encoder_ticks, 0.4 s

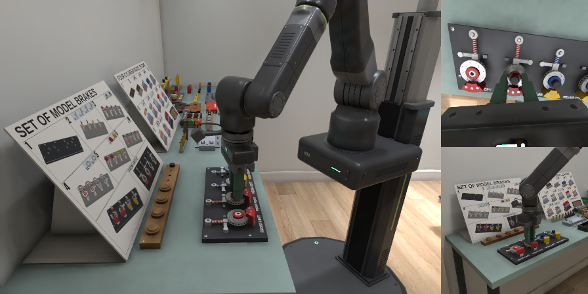R joints -19 45 92 0 43 32, 536 95 51, 0 0 -100, -22 -98 0, 24. Torso joints 472. Base. Camera 825 612 405, -40 -83 -38, -90 43 0
1832,2561,3090,2047,2541,2409,24,472,0,0,2048

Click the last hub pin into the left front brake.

1839,2537,3087,2047,2567,2402,24,472,0,0,2048
